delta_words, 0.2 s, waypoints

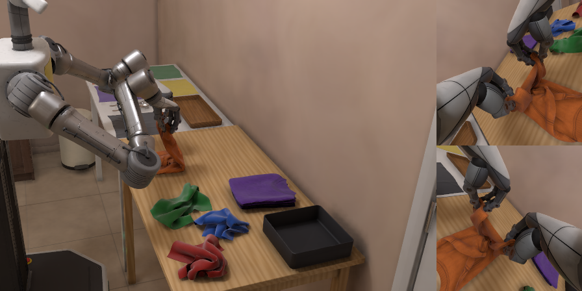R -167 784 1716, 0 100 -3, 77 2 64, 1, tips 18 46 132, 24 63 135, 6 63 135, -11 59 131. L -200 785 1843, -2 100 3, -98 -2 21, 1, tips 18 -45 132, 25 -63 135, 6 -62 135, -11 -59 131. Base. Camera 1747, 2 44 90, 100 -4 0

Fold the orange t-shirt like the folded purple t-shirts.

R left 17 down 13 near 6 tipright 1 close 1t500508497i499493497m501496498r500500500 L left 17 down 12 near 5 tipright 1 close 1t500490496i499508497m500504498r500500500 B500500500
